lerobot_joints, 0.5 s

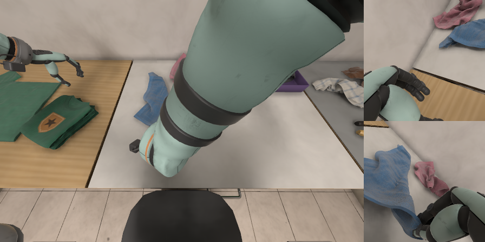R joints 160 15 -119 130 95 -68 173, 384 19 913, 17 -2 -99, 98 -14 17, 0, tips 11 34 104, 19 40 105, 4 41 105. L joints 51 92 -25 100 117 -73 20, 545 386 976, 0 -1 -100, -91 41 -1, 40, tips 13 -13 104, 18 -65 105, 3 -65 105. Torso joints 166. Base. Head 0 45. Camera 189 2 1264, 53 0 -85, 0 -100 0
{"right_j1.pos": 160.2, "right_j2.pos": 14.7, "right_j3.pos": -119.2, "right_j4.pos": 129.9, "right_j5.pos": 95.4, "right_j6.pos": -68.3, "right_j7.pos": 172.7, "right_grip.pos": 0, "right_thumb_x.pos": 10.9, "right_thumb_y.pos": 33.7, "right_thumb_z.pos": 104.3, "right_index_x.pos": 18.5, "right_index_y.pos": 40.1, "right_index_z.pos": 104.9, "right_middle_x.pos": 3.7, "right_middle_y.pos": 40.8, "right_middle_z.pos": 105.2, "left_j1.pos": 50.7, "left_j2.pos": 92.2, "left_j3.pos": -24.8, "left_j4.pos": 100.0, "left_j5.pos": 117.1, "left_j6.pos": -73.1, "left_j7.pos": 19.9, "left_grip.pos": 49, "left_thumb_x.pos": 13.0, "left_thumb_y.pos": -12.7, "left_thumb_z.pos": 104.4, "left_index_x.pos": 17.6, "left_index_y.pos": -65.3, "left_index_z.pos": 105.3, "left_middle_x.pos": 3.3, "left_middle_y.pos": -65.0, "left_middle_z.pos": 105.1, "t1.pos": 165.7, "forward.pos": 0.0, "left.pos": 0.0, "turn_left.pos": 0.0, "pan.pos": -0.1, "tilt.pos": 45.1}

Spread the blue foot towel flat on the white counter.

{"right_j1.pos": 155.8, "right_j2.pos": 19.4, "right_j3.pos": -118.1, "right_j4.pos": 131.6, "right_j5.pos": 91.1, "right_j6.pos": -71.2, "right_j7.pos": 170.1, "right_grip.pos": 0, "right_thumb_x.pos": 19.3, "right_thumb_y.pos": 73.3, "right_thumb_z.pos": 77.7, "right_index_x.pos": 13.3, "right_index_y.pos": 13.6, "right_index_z.pos": 87.7, "right_middle_x.pos": 4.5, "right_middle_y.pos": 26.2, "right_middle_z.pos": 96.1, "left_j1.pos": 51.5, "left_j2.pos": 92.0, "left_j3.pos": -26.0, "left_j4.pos": 104.5, "left_j5.pos": 113.4, "left_j6.pos": -72.5, "left_j7.pos": 25.6, "left_grip.pos": 50, "left_thumb_x.pos": 12.9, "left_thumb_y.pos": -12.7, "left_thumb_z.pos": 104.5, "left_index_x.pos": 17.5, "left_index_y.pos": -65.5, "left_index_z.pos": 105.3, "left_middle_x.pos": 3.3, "left_middle_y.pos": -65.2, "left_middle_z.pos": 105.2, "t1.pos": 165.1, "forward.pos": 0.0, "left.pos": 0.2, "turn_left.pos": 0.0, "pan.pos": -0.1, "tilt.pos": 45.1}
